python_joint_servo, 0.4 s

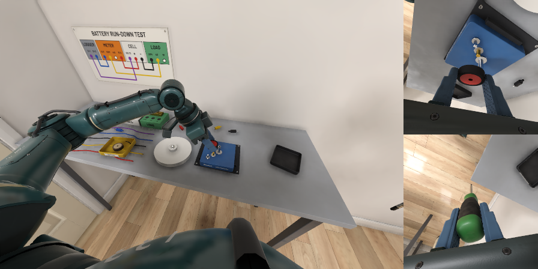R joints 146 72 -109 112 -61 115 -86, 324 -348 1097, -1 0 -100, 78 63 -1, 29. L joints 74 44 -67 116 85 -74 -3, 440 70 921, 18 -48 -86, 95 32 1, 39. Torso joints 305. Base. Camera 111 21 1242, 74 19 -65, 25 -97 0
right.servo_j([2.540, 1.264, -1.905, 1.954, -1.060, 2.013, -1.494])
right.gripper.move(0.029)
left.servo_j([1.287, 0.773, -1.168, 2.020, 1.487, -1.296, -0.051])
left.gripper.move(0.039)
torso.move(0.305)
base.move(0.000, 0.000, 0.000)

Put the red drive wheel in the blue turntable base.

right.servo_j([2.540, 1.264, -1.904, 1.955, -1.060, 2.013, -1.493])
right.gripper.move(0.000)
left.servo_j([1.225, 0.826, -1.184, 2.044, 1.458, -1.251, -0.091])
left.gripper.move(0.000)
